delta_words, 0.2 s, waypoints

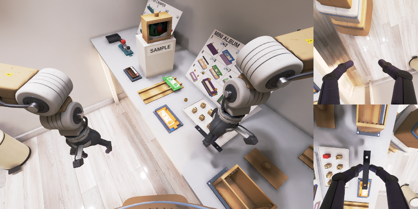R 188 457 217, 0 100 0, -81 0 -58, 12, tips 0 -13 146, 0 15 147. L -219 512 194, 0 100 0, -98 0 -22, 61, tips 0 39 146, 0 -39 147. Base. Camera 609, 0 77 63, 100 0 0

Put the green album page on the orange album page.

R right 1 near 1 close 12t500506498i500491497 L right 1 near 1 open 1t500500500i500500500 B502503494
